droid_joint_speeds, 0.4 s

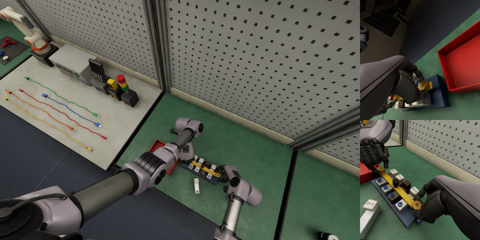R joints -1 -9 83 23 -60 -25, 415 -105 907, -20 29 -94, 92 39 -8, 11, tips 14 28 125, 22 65 125, 5 43 74, -11 40 66, -27 37 59. L joints 32 -11 36 21 -100 -161, 413 87 909, 3 -30 -95, 95 31 -7, 12, tips 15 -27 124, 22 -65 126, 5 -44 74, -11 -40 66, -27 -38 60. Torso joints 714. Base. Camera 215 29 1806, 39 21 -90, 47 -88 0

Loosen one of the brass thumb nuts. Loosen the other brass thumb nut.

[0.34, 0.03, -0.30, 0.21, -0.62, -1.60, 1.00, 0.002, 0.035, -0.011, -0.003, -0.027, -0.011, 0.000, 0.000, -0.007, 0.000, 0.000, -0.007, 0.000, -0.001, -0.007, -0.56, 0.04, 1.02, 0.27, 0.28, 1.64, 1.00, 0.006, -0.034, -0.012, -0.003, 0.030, -0.012, 0.000, 0.000, -0.013, 0.000, 0.000, -0.012, 0.000, 0.000, -0.008, 0.000, 0.000, 0.000, 0.000]
